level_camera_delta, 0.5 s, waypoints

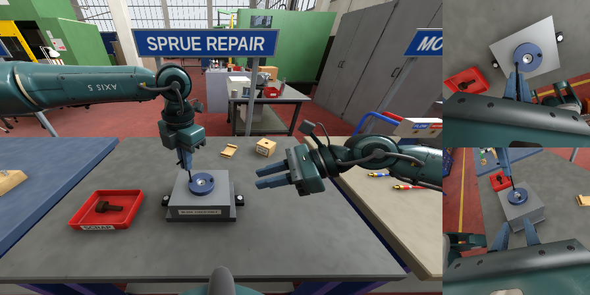R 100 273 261, -81 55 19, 23 0 97, 30. L -95 265 304, -2 100 -1, 81 1 -59, 4. Base. Head 0 34. Camera 441, 0 57 82, 100 0 0

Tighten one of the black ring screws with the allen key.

R500500500 L498501506499624500496 B500500500 E501500
